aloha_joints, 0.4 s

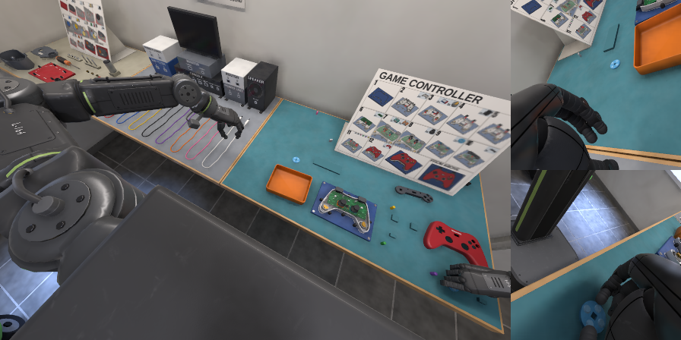R joints 78 79 -113 79 131 -73 -127, 347 -452 -2, 0 0 -100, -33 94 0, 14, tips 14 19 90, 14 56 92, 5 36 59, -8 34 52, -18 33 47. L joints 92 86 -105 118 99 -43 -25, 430 303 122, 0 0 -100, -64 77 0, 25, tips 12 -20 105, 20 -58 105, 5 -58 105, -8 -34 55, -18 -33 50. Torso joints 760. Base. Head 29 59. Camera 112 33 565, 45 25 -85, 48 -88 0
[1.602, 1.498, -1.841, 2.058, 1.721, -0.750, -0.439, 0.31, 0.012, -0.020, 0.105, 0.020, -0.058, 0.105, 0.005, -0.058, 0.105, -0.008, -0.034, 0.055, -0.018, -0.033, 0.050, 1.356, 1.379, -1.974, 1.382, 2.283, -1.278, -2.210, 0.18, 0.014, 0.019, 0.090, 0.014, 0.056, 0.092, 0.005, 0.036, 0.059, -0.008, 0.034, 0.052, -0.018, 0.033, 0.047, 0.760, 0.000, 0.000, 0.000, 0.502, 1.024]

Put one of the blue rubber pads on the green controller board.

[1.602, 1.499, -1.840, 2.058, 1.721, -0.750, -0.439, 0.31, 0.012, -0.019, 0.105, 0.020, -0.058, 0.105, 0.005, -0.058, 0.105, -0.008, -0.034, 0.055, -0.018, -0.033, 0.049, 1.442, 1.449, -1.911, 1.530, 2.216, -1.336, -2.042, 0.15, 0.014, 0.021, 0.090, 0.014, 0.054, 0.091, 0.005, 0.036, 0.058, -0.008, 0.034, 0.052, -0.018, 0.034, 0.047, 0.760, 0.000, 0.000, 0.000, 0.502, 1.023]
